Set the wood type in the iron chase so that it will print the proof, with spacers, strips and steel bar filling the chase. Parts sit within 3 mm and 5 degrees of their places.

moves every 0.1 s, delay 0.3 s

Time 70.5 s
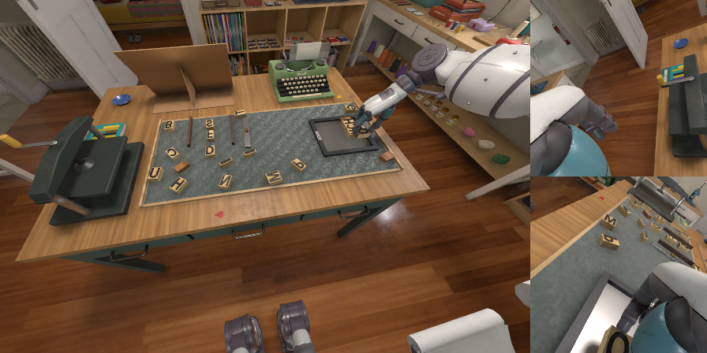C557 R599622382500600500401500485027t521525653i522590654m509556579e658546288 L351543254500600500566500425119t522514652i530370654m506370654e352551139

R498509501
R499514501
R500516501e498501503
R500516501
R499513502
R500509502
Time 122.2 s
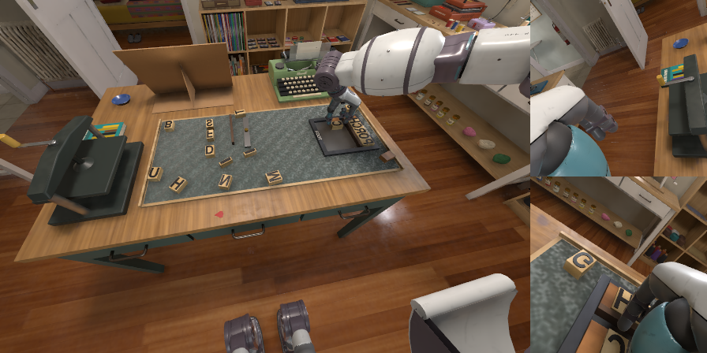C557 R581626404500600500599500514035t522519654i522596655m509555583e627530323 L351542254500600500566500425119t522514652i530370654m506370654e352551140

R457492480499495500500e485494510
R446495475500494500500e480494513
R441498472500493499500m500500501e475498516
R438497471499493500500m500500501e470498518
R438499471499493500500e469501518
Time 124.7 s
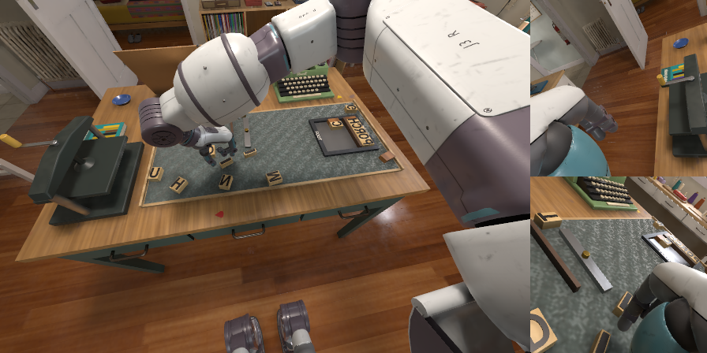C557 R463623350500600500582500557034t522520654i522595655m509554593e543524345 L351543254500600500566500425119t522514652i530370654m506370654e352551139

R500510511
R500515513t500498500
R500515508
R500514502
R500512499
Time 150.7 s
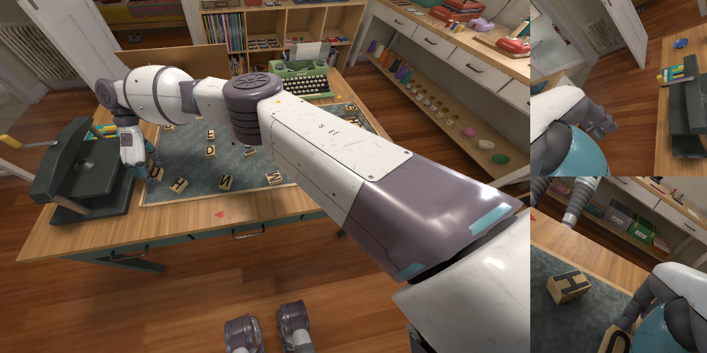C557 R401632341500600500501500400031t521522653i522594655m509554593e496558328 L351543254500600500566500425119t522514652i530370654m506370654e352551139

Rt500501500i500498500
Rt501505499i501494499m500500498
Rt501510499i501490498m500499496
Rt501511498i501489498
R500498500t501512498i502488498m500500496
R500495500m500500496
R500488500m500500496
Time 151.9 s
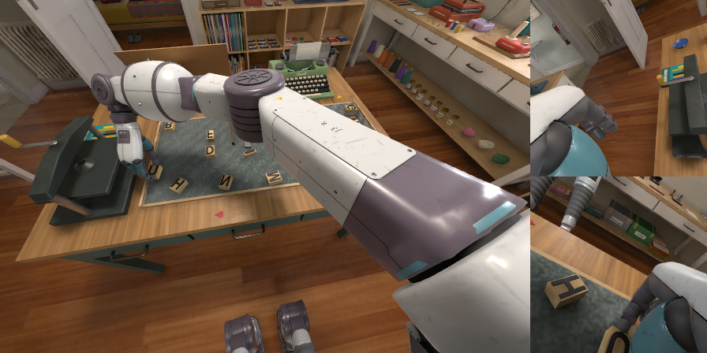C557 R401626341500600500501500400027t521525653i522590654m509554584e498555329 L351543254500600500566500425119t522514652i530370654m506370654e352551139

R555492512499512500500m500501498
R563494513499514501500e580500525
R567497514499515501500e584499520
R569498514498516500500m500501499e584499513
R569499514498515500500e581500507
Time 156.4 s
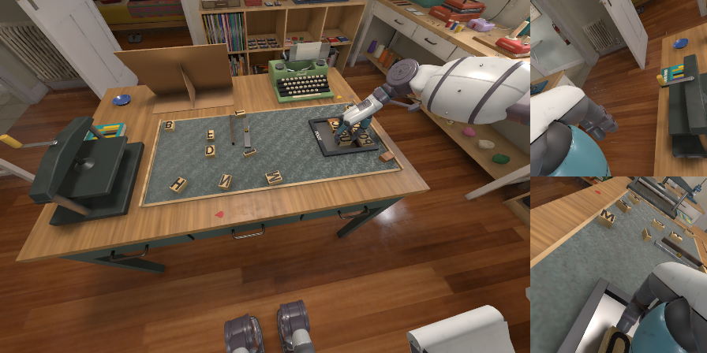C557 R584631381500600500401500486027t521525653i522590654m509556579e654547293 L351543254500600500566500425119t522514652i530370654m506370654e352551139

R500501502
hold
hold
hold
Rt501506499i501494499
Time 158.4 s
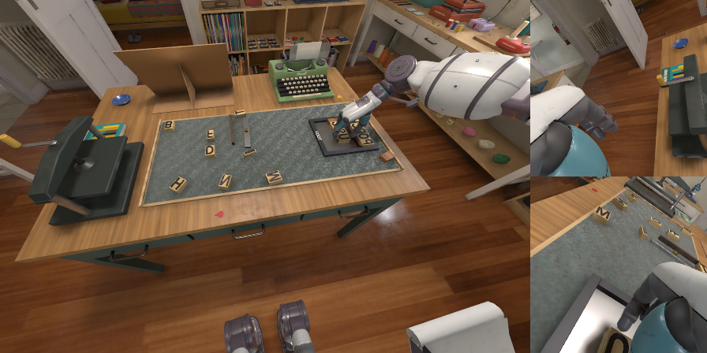C557 R584629384500600500401500486033t521521653i522595655m509554589e654546295 L351543254500600500566500425119t522514652i530370654m506370654e352551139

R476488484500498500500
R465492478500497500500e501495499
R455494472500497500500
R449496468500497501500
R445498464500496501500
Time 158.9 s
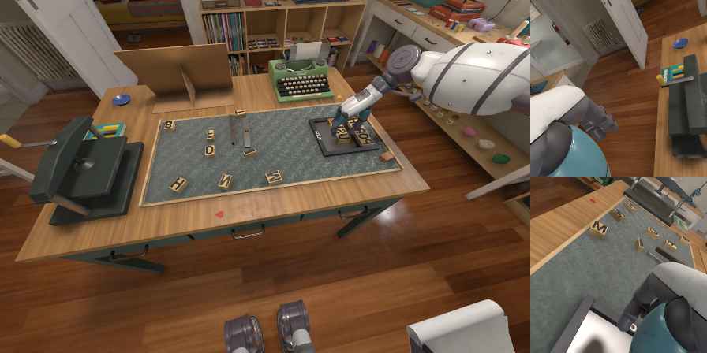C557 R575622378500600500401501484033t521521653i522595655m509555592e655544293 L351543254500600500566500425119t522514652i530370654m506370654e352551139

R444499464499496501500m500500501e493500510
R443499464499495500500e490501514
R444500464500496500500e487501517
R444501463500496501500e485504518
R444501464500496501500e482504521
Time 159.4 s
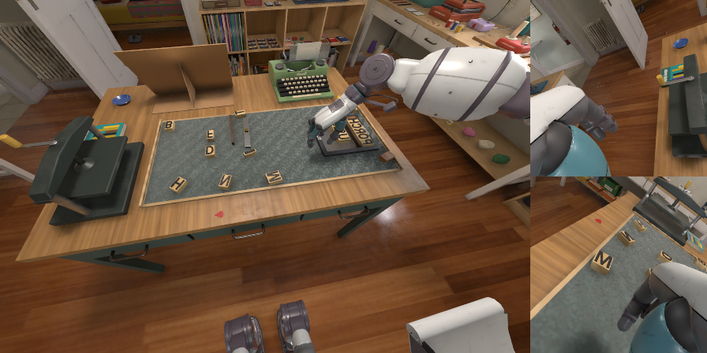C557 R547620362501600500403501478033t521521653i522595655m509555593e652544297 L351543254500600500566500425119t522514652i530370654m506370654e352551139

R446502466500495501500e480505523
R452504469499496501500e479504523
R461505474499497501500
R470507481500498501500
R481508488
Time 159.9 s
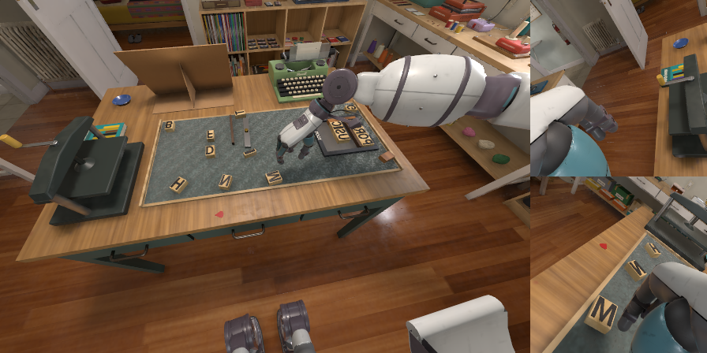C557 R520621344501600500404501471033t521521653i522595655m509555593e643546308 L351543254500600500566500425119t522514652i530370654m506370654e352551139

R491505494
hold
hold
hold
R498506496500499500500t500498500i500502500
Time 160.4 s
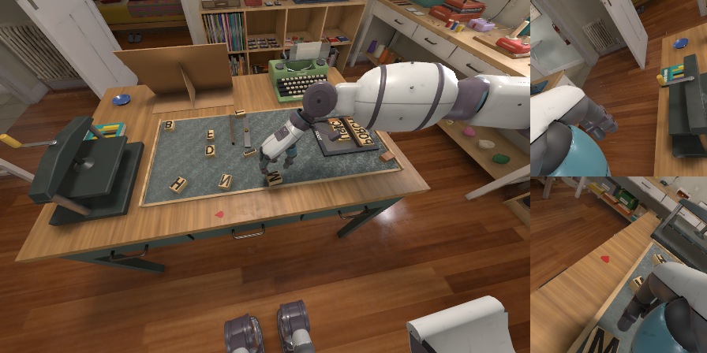C557 R511624338500600500405500469033t521521653i522595655m509555593e638548313 L351543254500600500566500425119t522514652i530370654m506370654e352551139

R496512492t500496500i500504500
R497515493
R499514497
R500513500
R500512500
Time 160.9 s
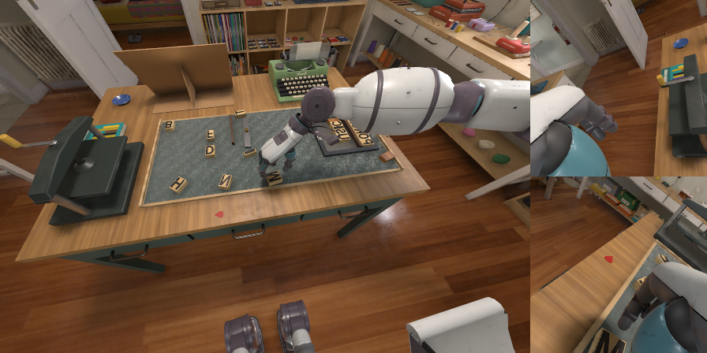C557 R510628336500600500405500468038t521518653i522598655m509555593e637550313 L351543254500600500566500425119t522514652i530370654m506370654e352551139

R500507500
hold
hold
Rt500503500i499498500
Rt500506500i500495500
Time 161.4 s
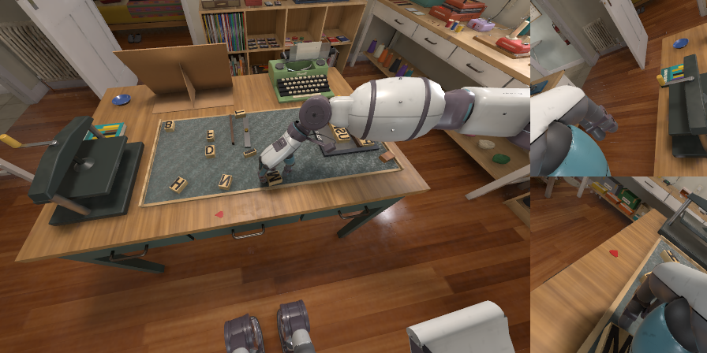C557 R510632336500600500405500468039t521518653i522598655m509555593e637552313 L351543254500600500566500425119t522514652i530370654m506370654e352551139

hold
Rt500504500i500495500
Rt500503500i500495500
Rt500503500i500495500
Rt500499500i500499500
Rt501503499i501496499m500500499
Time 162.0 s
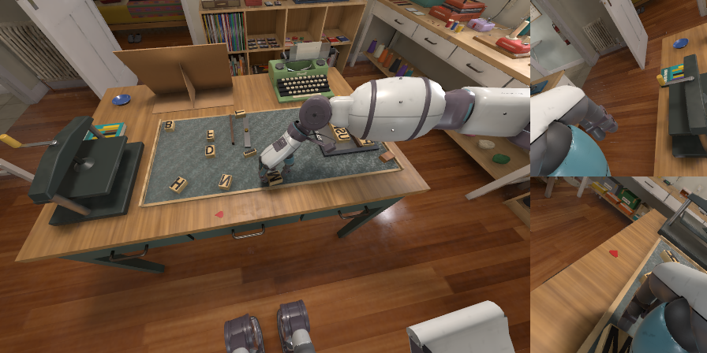C557 R510632336500600500405500468030t521524653i522592655m509555593e637552313 L351543254500600500566500425119t522514652i530370654m506370654e352551139

Rt501508499i501491499m500499496
Rt501512498i501489498
Rt501511499m500500496
R500497500t501512498i502489498m500500496
R500492500m500500496
R500484500m500500496e502490500
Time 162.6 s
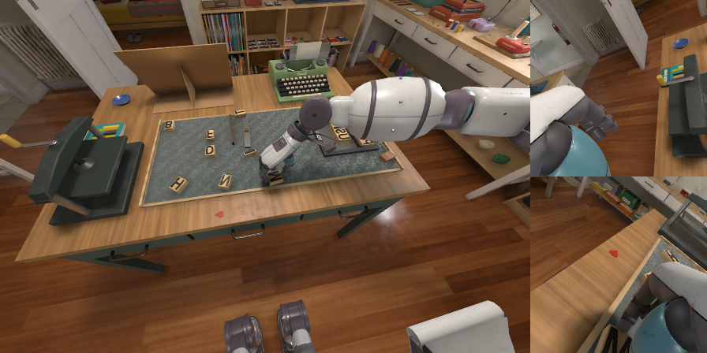C557 R510632336500600500405500468027t521524653i522590655m509554590e637552313 L351543254500600500566500425119t522514652i530370654m506370654e352551139

R501478500500501500500i501489498m500500496
R505478503499506500500
R511483505499513500500m500500496
R518487509500522500500
R524490511500529500500
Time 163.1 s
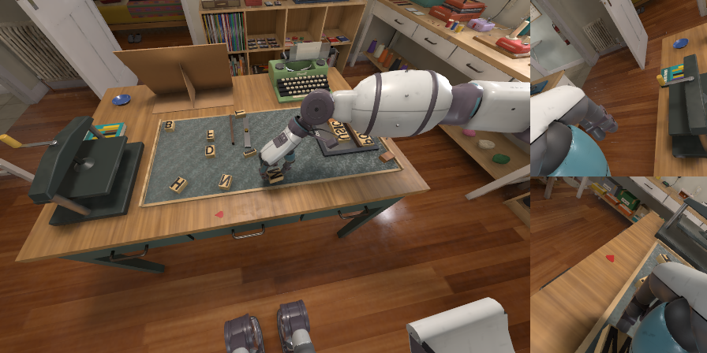C557 R510625336500600501405500469027t521525653i522590654m509554583e638548312 L351543254500600500566500425119t522514652i530370654m506370654e352551139

R528493514500535500500m500501498e531488467
R531496515500539500500
R533497516501541500500
R533498516501542500500
R533498517501542500500
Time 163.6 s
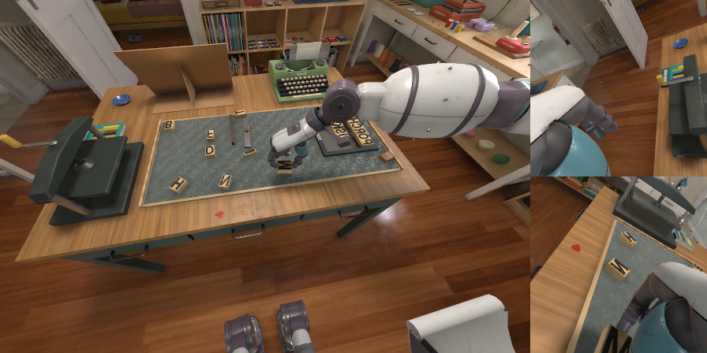C557 R521620342500600499401500516027t521525653i522590654m509555579e651543298 L351543254500600500566500425119t522514652i530370654m506370654e352551139

R533499517501542500500
R534500517501542500500
R533500517501541499500e505499492
R533500517501541499500e500499499
R533500517501542499500
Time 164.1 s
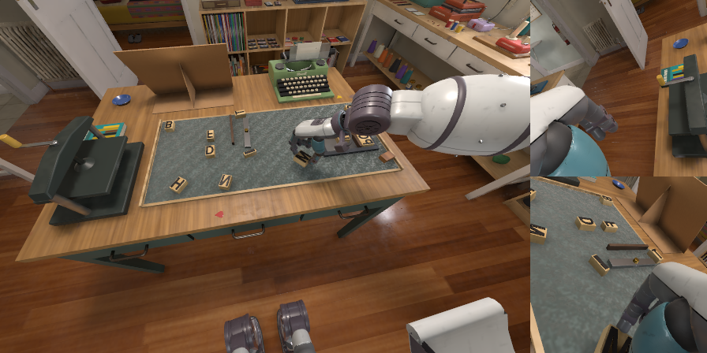C557 R538619350499600499437500578027t521525653i522590654m509555579e660543285 L351543254500600500566500425119t522514652i530370654m506370654e352551139

R534501517500542498500
R533500518500542498500
R533501518500542498500
R533502517500542498500e487504520
R533502516500542498500e485503522
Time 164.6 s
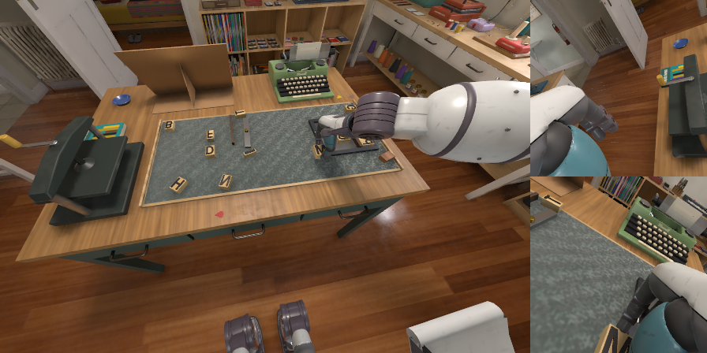C557 R555619358498600500505500600027t521525653i522590654m509555579e659544286 L351543254500600500566500425119t522514652i530370654m506370654e352551139

R533502517500542498500e485504522
R533503517499542498500e485506521
R533503517499541498500e485506520
R530503515499538498500
R526504513499534498500
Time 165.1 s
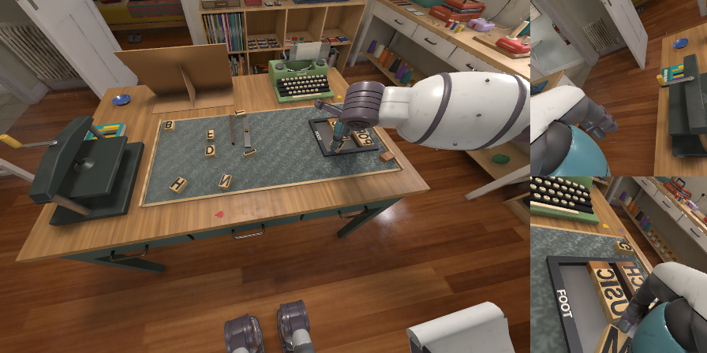C557 R572619367498600501571501571027t521525653i522590654m509555579e654546294 L351543254500600500566500425119t522514652i530370654m506370654e352551139

R520506511498526498500
R515508508499519499500
R508506504499510499500
hold
hold
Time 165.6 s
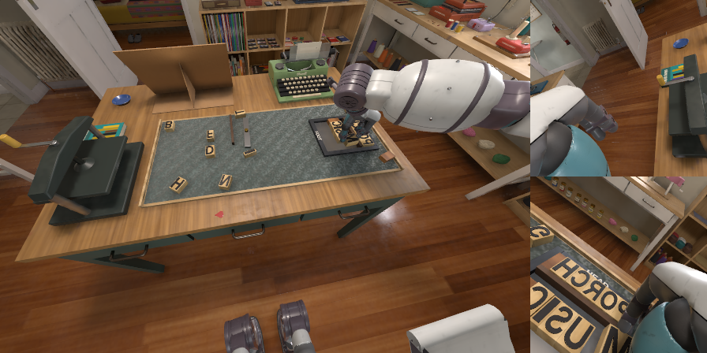C557 R585621373499600500598501520027t521525653i522590654m509555579e649549300 L351543254500600500566500425119t522514652i530370654m506370654e352551139

hold
hold
R498504499506500501500
R496508498510500502500
R497511497509499501500
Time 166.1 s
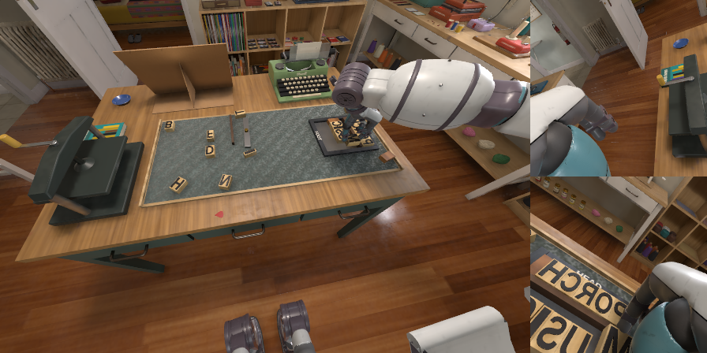C557 R587622374500600500599500515027t521525653i522590654m509555579e648550301 L351543254500600500566500425119t522514652i530370654m506370654e352551139

R499510499506499501500
R500509503e500499500
R499506506
R499504505
R500506501499500500500
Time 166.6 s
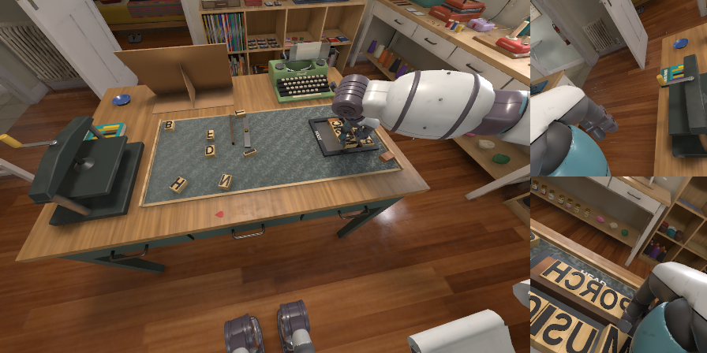C557 R586627374498599512599500515027t521525653i522590654m509555579e650551299 L351543254500600500566500425119t522514652i530370654m506370654e352551139

R500507501496500499500
R499508502493500499500
R499507503492500499500
R500505502493500499500
R500503501496500499500
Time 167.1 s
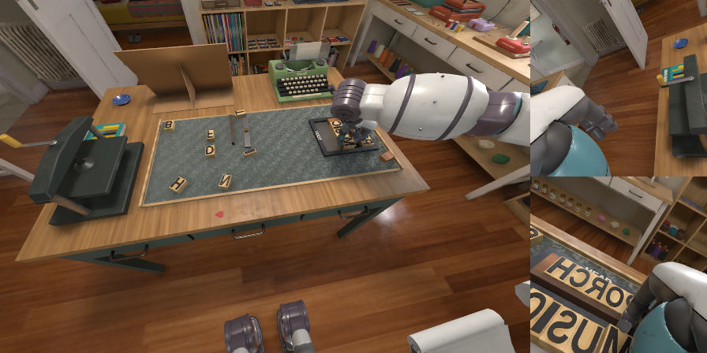C557 R585630375499600508599500515027t521525653i522590654m509555579e648552301 L351543254500600500566500425119t522514652i530370654m506370654e352551140

hold
hold
hold
Rt500509499i501491499
Rt500503500i500497500
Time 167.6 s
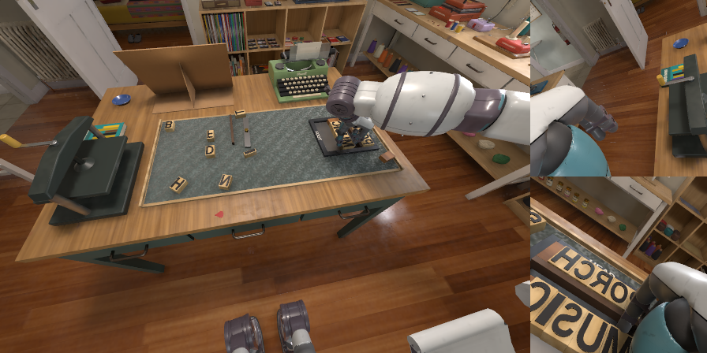C557 R585631376500600501599500515027t521525653i522590654m509555579e646553303 L351543254500600500566500425119t522514652i530370654m506370654e352551139

Rt500499500i500501500
hold
Rt500499500i500501500
R500500500
Rt500498500i500502500
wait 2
Ri499501500m500499506
R500499500m500500507
R500496500i500501500m500501509
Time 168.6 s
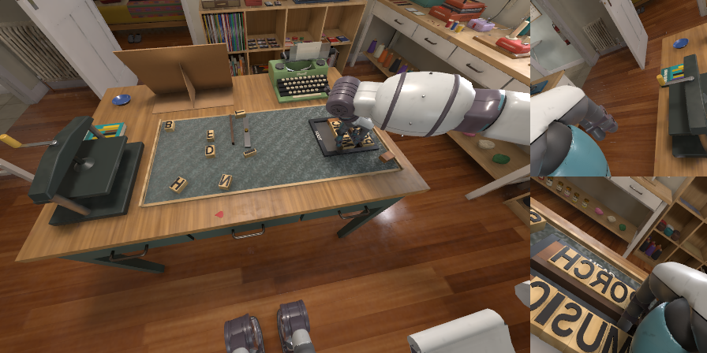C557 R585632375500600501599500515033t521521653i522594655m509555579e646553303 L351543254500600500566500425119t522514652i530370654m506370654e352551139

R500491500i500501500m500500508
R500485500
R500483500m500499504
R500488500
R500495500
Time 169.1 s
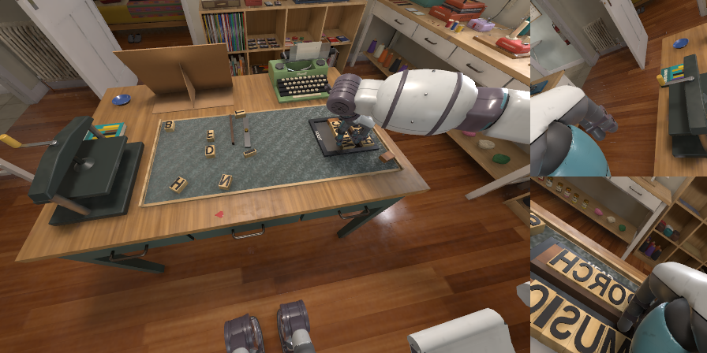C557 R585628375500600501599500515033t521521653i521595655m509555591e646552303 L351543254500600500566500425119t522514652i530370654m506370654e352551139

hold
hold
R489496502t500501500i500498500
R477492504t500505500i500495500e486499516
R461491507t500508500i501491500
R450494508t500511500i501490500e466503533
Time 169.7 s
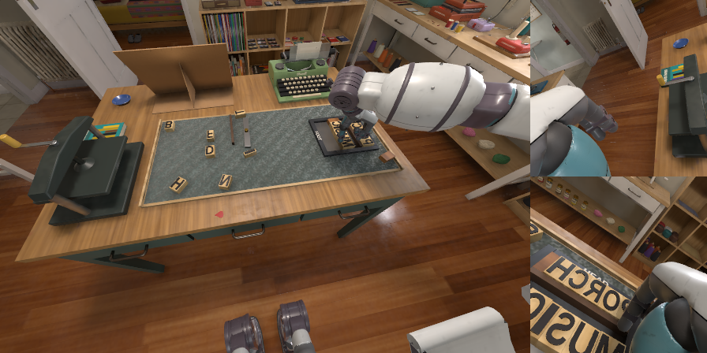C557 R585625375500600501599500515033t521521653i521595655m509554592e646551303 L351543254500600500566500425119t522514652i530370654m506370654e352551139

R438497510499500500500t500510500i501489500e455494542
R432498511t500509500i500495500e447477547
R429498512t500502500i500495500e440464548
R429497511t500502500i500497500e433459545
R429497511t500499500i500498500e430462539
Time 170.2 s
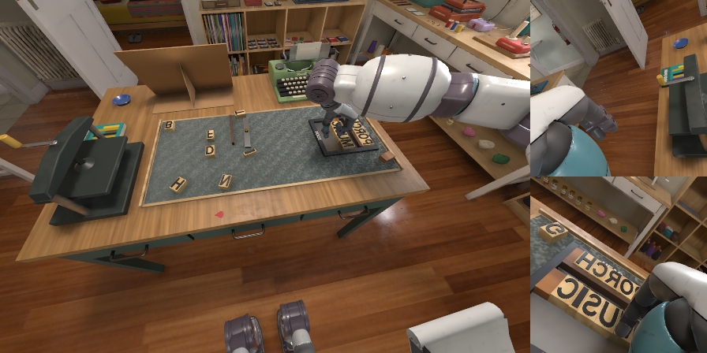C557 R561622379500600500599500515014t521533653i523582655m509554592e627548321 L351543254500600500566500425119t522514652i530370654m506370654e352551139

R429498511t501504499i501495499m500500499e428470533
R430499512t500501500i500499500m499500501e428480527
R430500512500499500500t500501500i500498500m499500500e431493521
R429500512t500504499i500495499m500500498e429490516
R429502510t500501500i500501500m500500501e428494512
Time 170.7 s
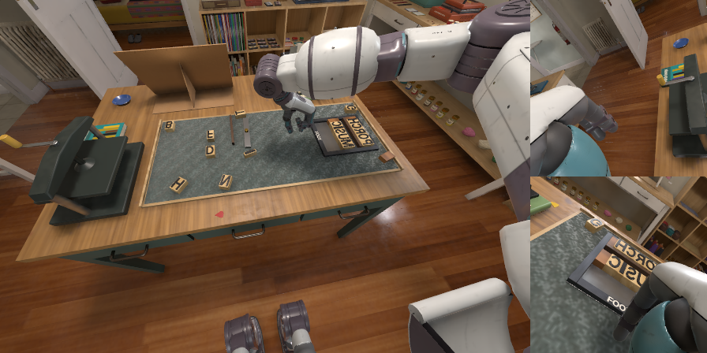C557 R525621385500600500599500515008t522537653i524577654m509554592e593531340 L351543254500600500566500425119t522514652i530370654m506370654e352551140

R429501511m500500501e427499508
R430502511e432507503
R435503511e437509499
R443504509i500501500e442513497
R456507506e456511495
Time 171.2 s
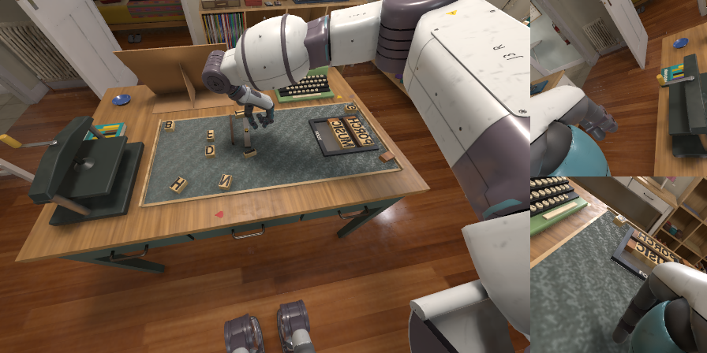C557 R489622392501600500599499515007t521538653i524577655m508554593e556530346 L351543254500600500566500425119t522514652i530370654m506370654e352551139

R469508505
R484506503
hold
hold
hold
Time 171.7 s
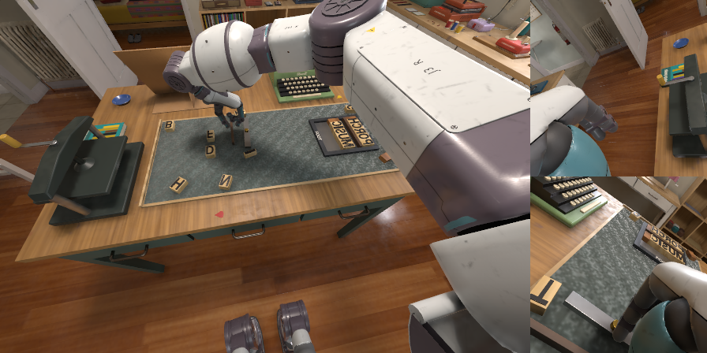C557 R466625396501600500599499516008t521538653i524578655m508554593e534536344 L351543254500600500566500425119t522514652i530370654m506370654e352551139

hold
R499501506
R498503512
R498507516
R498510515
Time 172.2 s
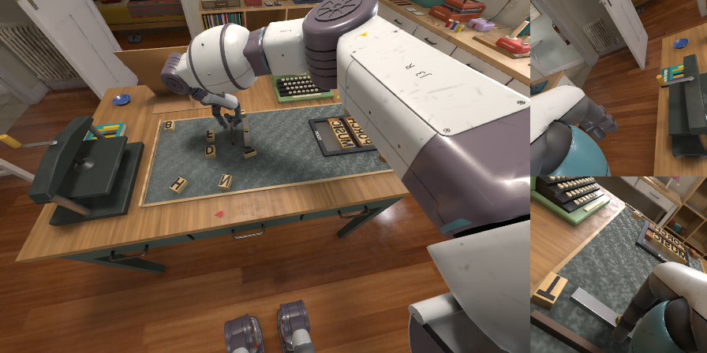C557 R465625396500600500599500516008t521538653i524578655m508554593e534536344 L351543254500600500566500425119t522514652i530370654m506370654e352551139

R499513509
R499514503
R500513500
R500511500
R500507500
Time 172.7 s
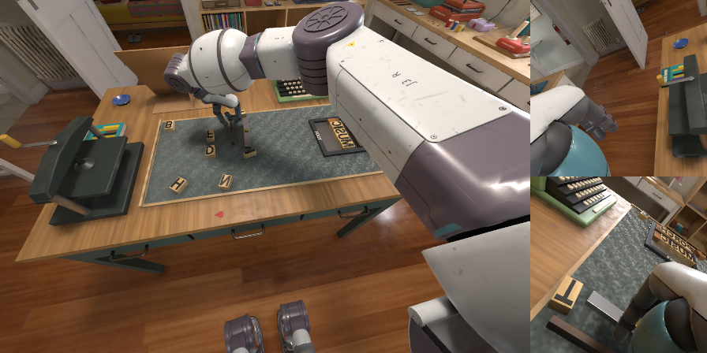C557 R464629402500600500599500516008t521538653i524578655m508554593e530541343 L351543254500600500566500425119t522514652i530370654m506370654e352551139

hold
hold
hold
Rt500502500i500497500
Rt500504500i500496500
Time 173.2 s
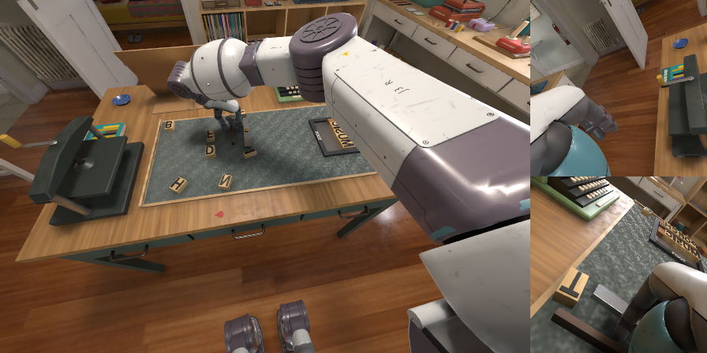C557 R464633402500600500599500516008t521538653i524578655m508554593e529543343 L351543254500600500566500425119t522514652i530370654m506370654e352551139

Ri500496500
Rt500503500i501496500
Rt500503500i501496500
Ri501496500
Rt500503500i500496500
Rt499500500i500499500
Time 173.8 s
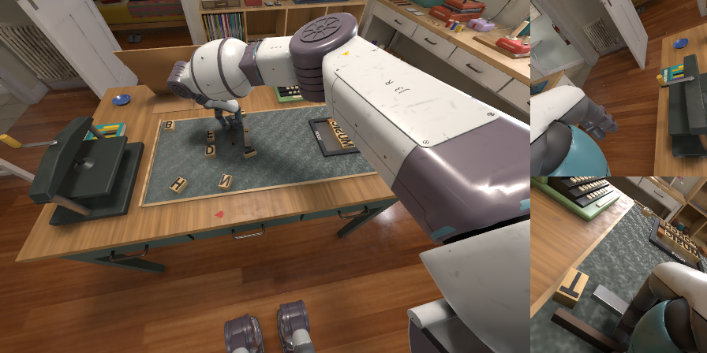C557 R464633402500600500599500516001t522542653i524572655m508554593e529542343 L351543254500600500566500425119t522514652i530370654m506370654e352551139

Rt500504499i500495498m500500498
Rt501509497i502491496m500499496
R500499500t502511497i502489496
R500495500m500500496e501493500
R500488500t501510497m500500496
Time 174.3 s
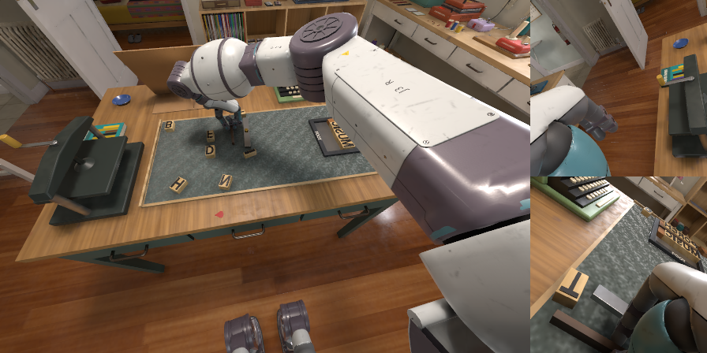C557 R464633402500600500599500516000t521544653i524570654m508554591e529542343 L351543254500600500566500425119t522514652i530370654m506370654e352551139

R500480500m500500496
R506477499m500500496
R516478499500499500500
R531484497499498500500t502509497m501500496e537483506
R544487496499498500500e549482506
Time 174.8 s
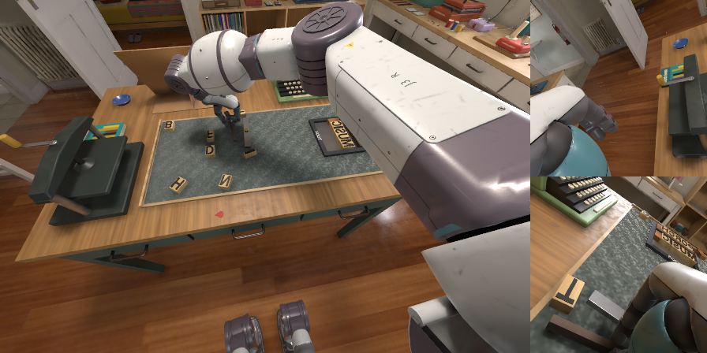C557 R465626402500600501599500516000t521545652i525570654m508554585e531538344 L351543254500600500566500425119t522514652i530370654m506370654e352551139

R556491495499498500500m500501497e559484505
R565495494499497500500e567485502
R570498493499496500500e571486498
R571498493500496500500m500501498e570487494
R570498493499497500500e568490490
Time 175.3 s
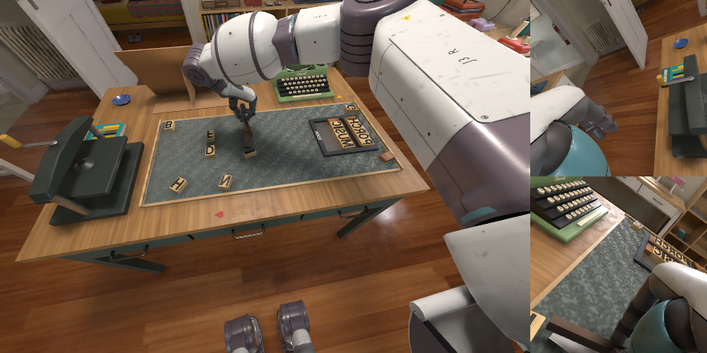C557 R488620399500600500598500520000t521545652i525570654m509555580e557529346 L351543254500600500566500425119t522514652i530370654m506370654e352551139

R570500493499497500500e564491487
R570500494499497500500e564493483
R571501494500496499500e564495479
R571501493499496499500e561494476
R570502493499497499500e559496473
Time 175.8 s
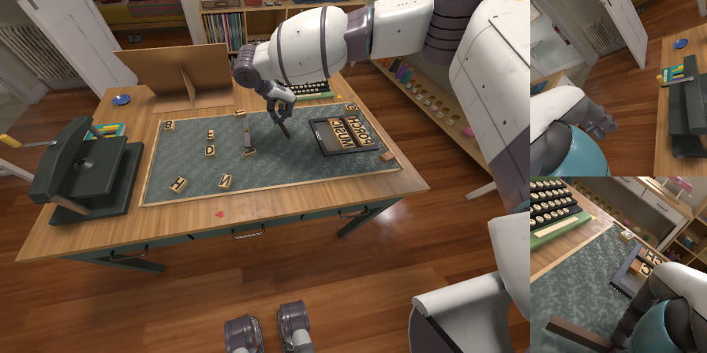C557 R524620396499600501596500526000t521545652i525570654m509556578e591524340 L351543254500600500566500425119t522514652i530370654m506370654e352551139

R566503493499497500500e554498472
R560504494500497500500e550500471
R550505496e541501474
R538508497500499499500e527503482
R523508497500499499500
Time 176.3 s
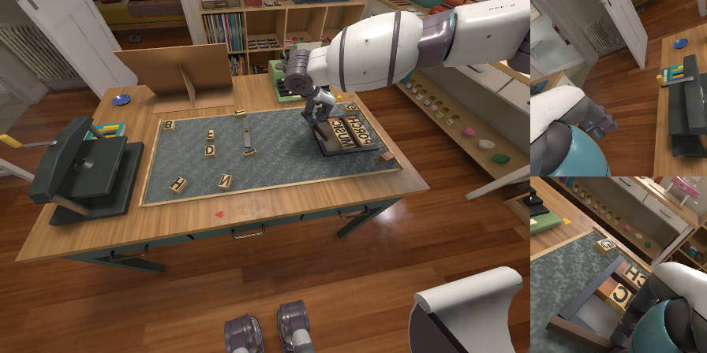C557 R558621392500600500595500533000t521545652i525570654m509556578e620522326 L351543254500600500566500425119t522514652i530370654m506370654e352551139

R510504499
hold
R500500500500500500500
hold
R500501500501501500500t503510498
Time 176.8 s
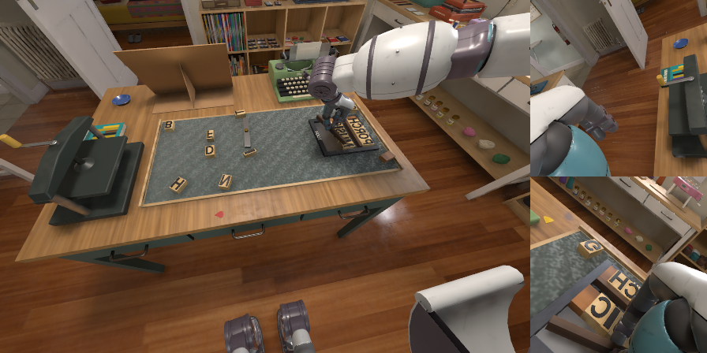C557 R569623391500600500594500534000t521545652i525570654m509556578e629524321 L351543254500600500566500425119t522514652i530370654m506370654e352551139

R499504502504507501500
R498508502506512502500
R498512501506510502500
R499512499505504501500
R500510497
R501508495e500501500
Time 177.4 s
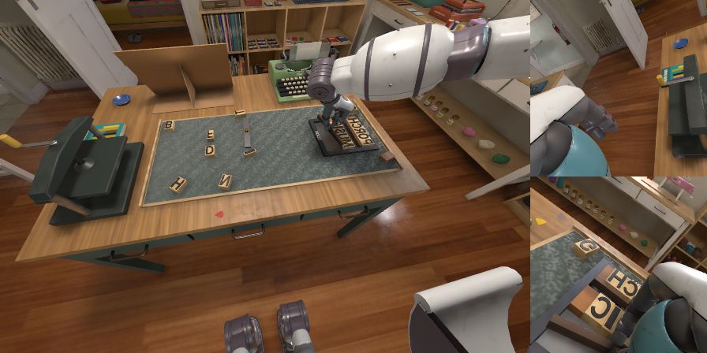C557 R569626392499600506597500524000t522545653i525570654m509556578e628526322 L351543254500600500566500425119t522514652i530370654m506370654e352551139

R501506495
R501503496
R501504499497500499500
R500505501494501499500
R499506503493506499500
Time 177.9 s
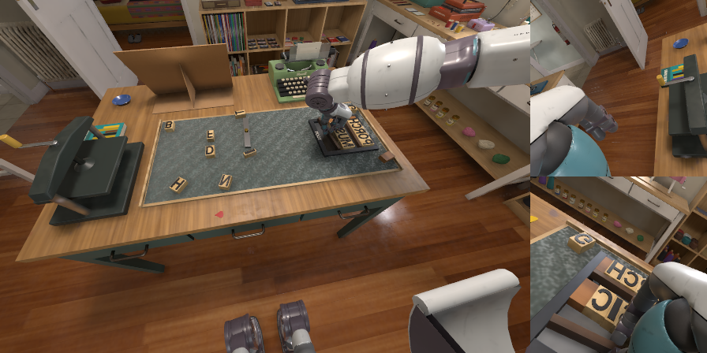C557 R569630390498600509597499522000t522545653i525570654m509556578e628528322 L351543254500600500566500425119t522514652i530370654m506370654e352551139

R499504504494512500500
R499503503497514500500
R500503501499513499500e488501508
R500503500500508499500
hold
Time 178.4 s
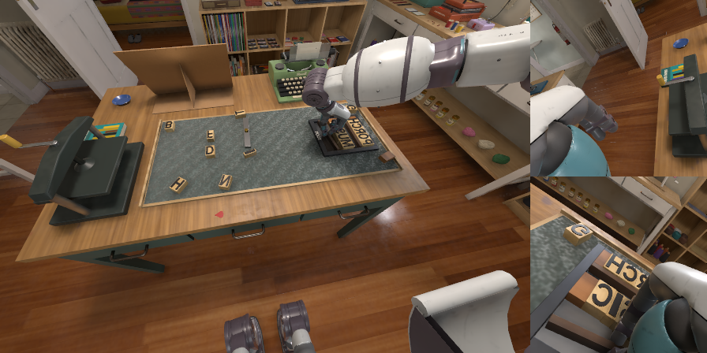C557 R569632391499600501599501512000t522545653i525570654m509556578e623530325 L351543254500600500566500425119t522514652i530370654m506370654e352551139

R501502500499501500500
hold
hold
Rt501505499i500495499
Rt500501500i500500501
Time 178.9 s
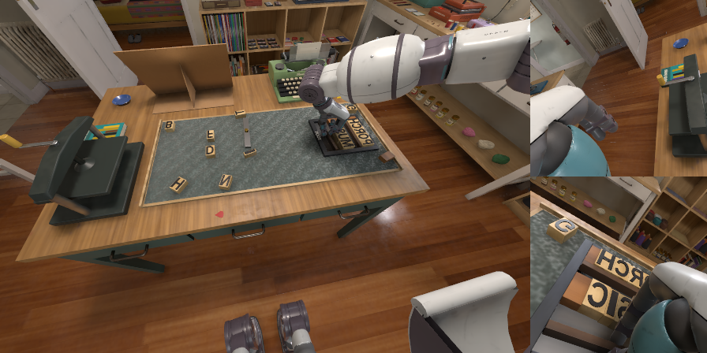C557 R569633391500600500600500502000t522544653i525570654m509556578e621530327 L351543254500600500566500425119t522514652i530370654m506370654e352551139

Rt500499500i500501500
hold
Rt500499500i500501499
hold
Rt501497500i500504500
Rt501496500
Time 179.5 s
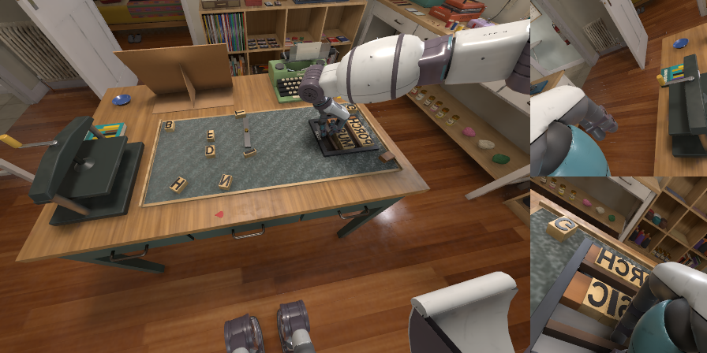C557 R569633391500600500600500502000t521542653i525571655m509556578e621530327 L351543254500600500566500425119t522514652i530370654m506370654e352551139

Rt500498500m500500501
Rm500499504
R500497500m500499505
R500492500i499501500m500499505
R499486500499500506500m500500505
